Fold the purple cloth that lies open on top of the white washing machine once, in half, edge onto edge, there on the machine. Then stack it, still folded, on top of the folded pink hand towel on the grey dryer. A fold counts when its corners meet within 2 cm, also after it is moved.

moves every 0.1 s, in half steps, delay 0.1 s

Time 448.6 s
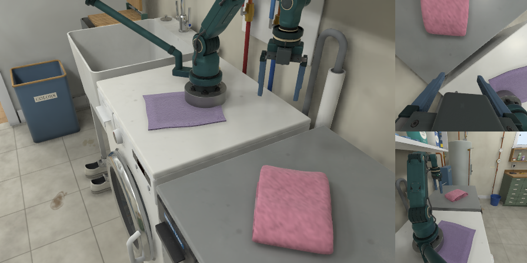C536 R550607442500600500404500530080

hold
R495502503503504501500
R485506505507508501492
R465514511505518502500
R444524518501528502494
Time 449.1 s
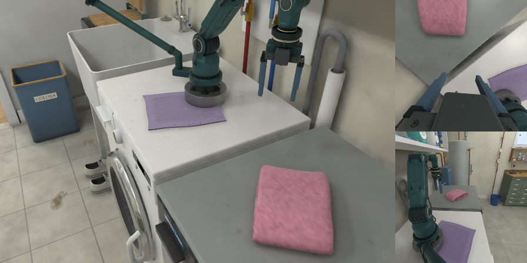C536 R549608442500600502405499532072

R427530525496538502500
R418534527496542502494
R416534528499544503500
R414536529502544504494
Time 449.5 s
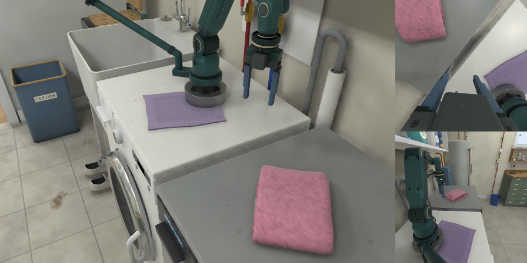C536 R535613447499600501416499555060

R414536529504546503500
R412536530504546503494
R414534529504546503500
R414534529502544504494
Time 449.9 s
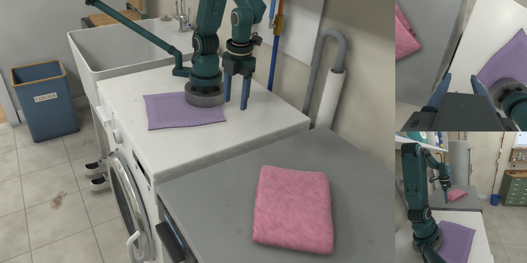C536 R520620452499600503434497575048

R414534529502544504500
R412536530502544504494
R411536528504546503500
R413536527504546503497
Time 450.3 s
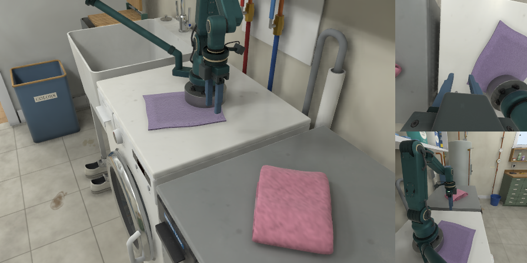C536 R507625456499600505453495588036

R415538526504542503500
R419544526502536504500
R426554526502524504500
R433562522502514504500
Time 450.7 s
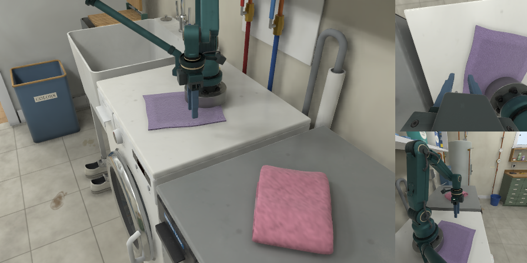C536 R492632461500600506476494597033

R446558518501506502500
R461546512
R477528507
hold
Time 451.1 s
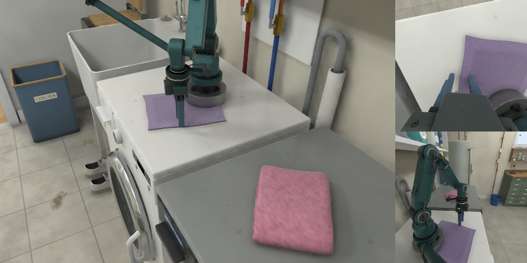C536 R484641464499600507481493598033

hold
R500502500
hold
hold
hold
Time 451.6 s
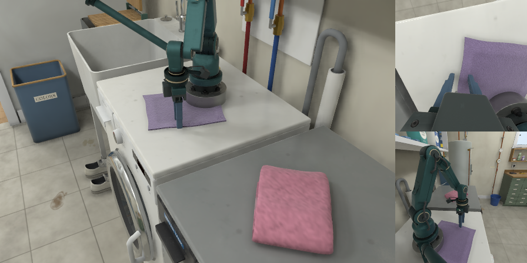C536 R483642464499600507481493598033

R502502499
R504506498
R504510496
R504512496
R504514496
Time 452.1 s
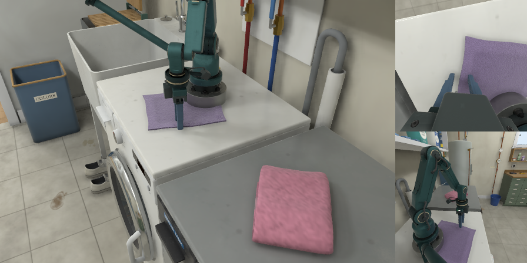C536 R484644464499600507481493598033

R502514499
R500514500
R500514500
R500514500
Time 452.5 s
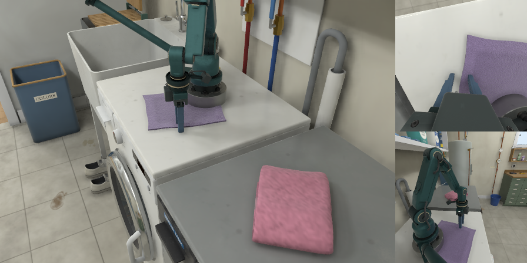C536 R484646463499600507481493598033

R500500500
hold
hold
hold
hold
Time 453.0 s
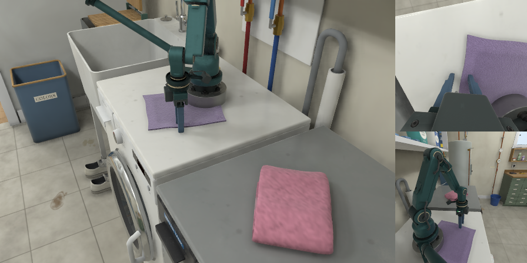C536 R484646463499600507481493598033

hold
R500502500500500500467
hold
hold
R500504500
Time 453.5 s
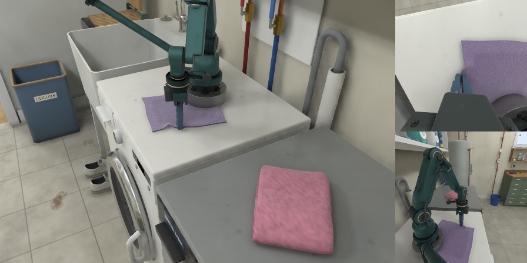C536 R484645463499600507481493598004

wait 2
R501500493
R504494480498498501500
R507490454498496501500
R511488432496492500500
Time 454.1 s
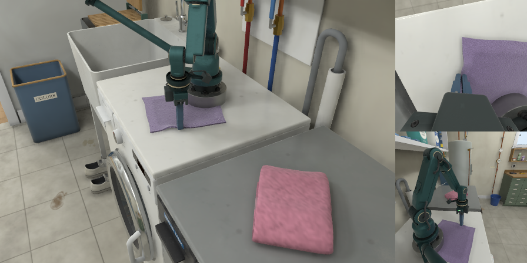C536 R484645462498600507480493598003

R514490411495488498500
R518494400495484498500
R518498393495482498500
R519498390492480497500
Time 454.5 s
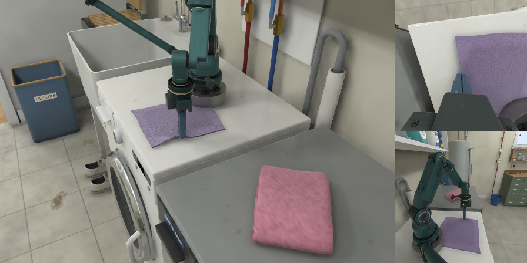C536 R486643447498600505473495596002

R518498393492482497500
R518498400492482497500
R514500420495486498500
R508500440495490498500
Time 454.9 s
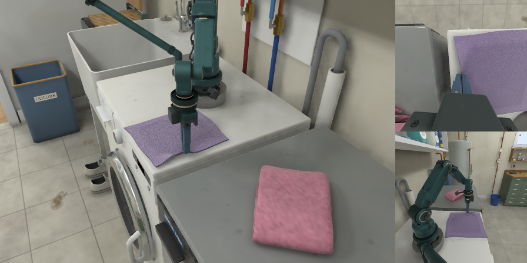C536 R490643429499600502463498593002

R504500467
hold
hold
hold
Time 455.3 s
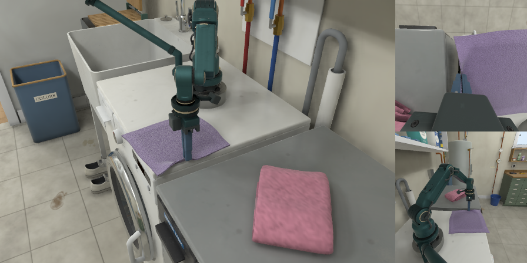C536 R490643423500600500460500592002

hold
R499494503500494500500
R495486507500488500500
R488476517500480500500
R483468524500476500500
R477464534501478502500
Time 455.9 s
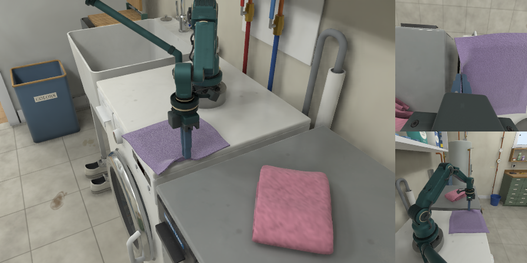C536 R490641424500600500455500589002

R473464540501484502500
R468468545
R468474545
R469482542
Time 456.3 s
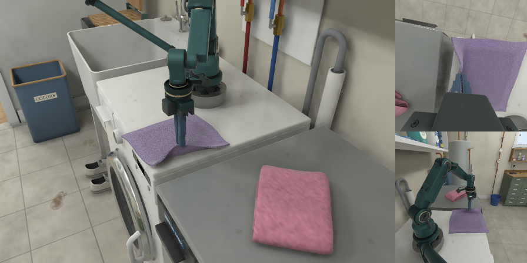C536 R485635431500600499446500584002

R471488541
R474494537
R474496537
R475500535
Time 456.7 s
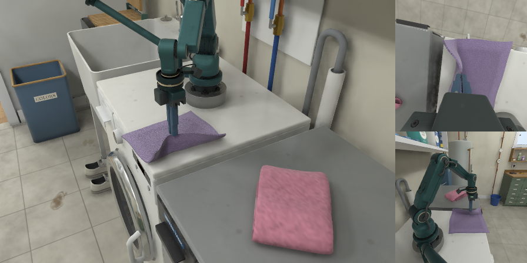C536 R480633438500600500446500584002

R475502535
R475504535
R476508537
R477510534
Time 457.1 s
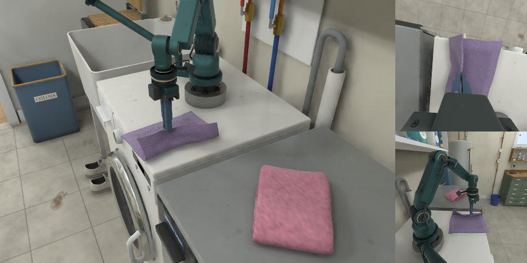C536 R476633444500600500446500584002

R478514533
R482512527
R486508520
hold
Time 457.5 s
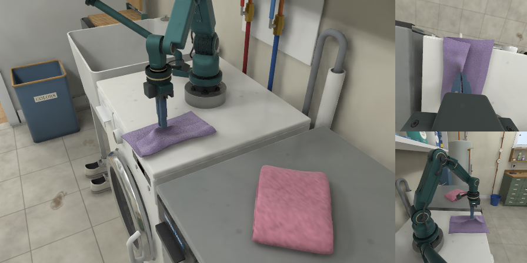C536 R472635449500600500446500584002

hold
hold
R500500500500498500500
hold
hold
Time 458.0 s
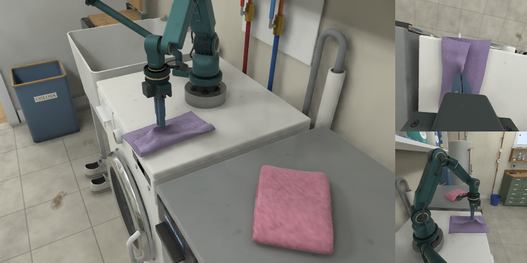C536 R471635451499600500446500584002

R494498510
R486496520
R472488538
R463486552
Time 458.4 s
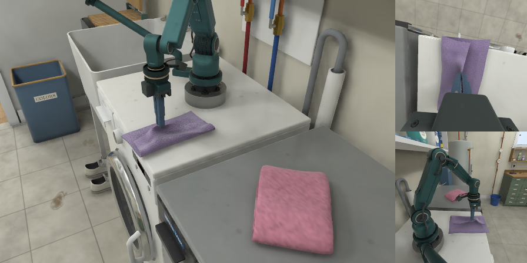C536 R470635452500600500445500584002

R458492559502500499500
R460506555
R468526545
R479542530
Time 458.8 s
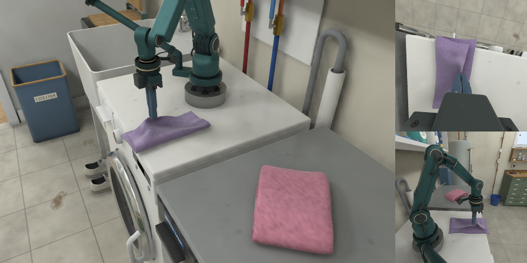C536 R463634462501600500445500584002

R489544519
R495534509
R499518503
R501508502
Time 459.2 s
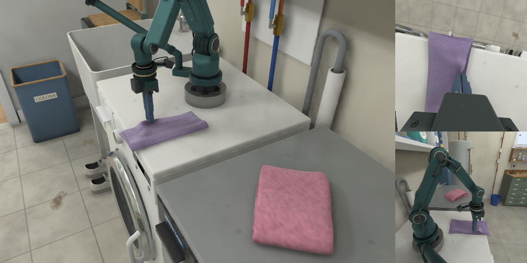C536 R461640465500600500445500584002

hold
hold
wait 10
R500492500500502500500
R498482501
